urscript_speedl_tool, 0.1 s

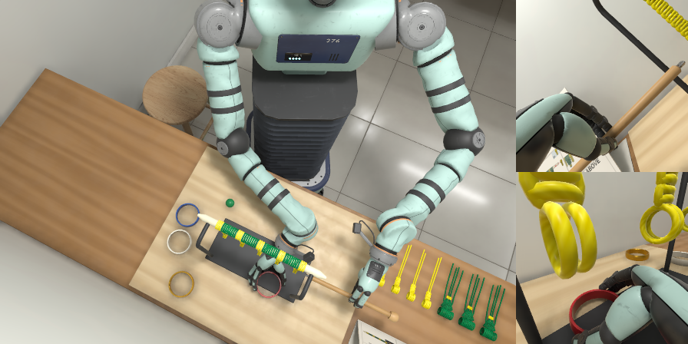R 29 1066 11, 5 66 -75, -99 -7 -12, 66, tips 14 1 105, 18 78 105, 3 80 105. L 237 959 -18, -24 83 -50, 35 55 76, 7, tips 13 -31 104, 18 -50 106, 4 -51 105. Base. Camera 1895, 0 95 30, 100 0 0

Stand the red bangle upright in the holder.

speedl(in_tool([0.011, 0.000, -0.034, 0.00, 0.00, 0.00]), a=5) # right
rq_move(96) # right
set_thumb([0.000, 0.000, 0.000]) # right
set_index([0.000, 0.000, 0.000]) # right
set_middle([0.000, 0.000, 0.000]) # right
speedl(in_tool([0.000, 0.000, 0.000, 0.00, 0.00, 0.00]), a=5) # left
rq_move(255) # left
set_thumb([0.000, 0.000, 0.000]) # left
set_index([0.000, 0.000, 0.000]) # left
set_middle([0.000, 0.000, 0.000]) # left
set_base([0.000, 0.000, 0.00])
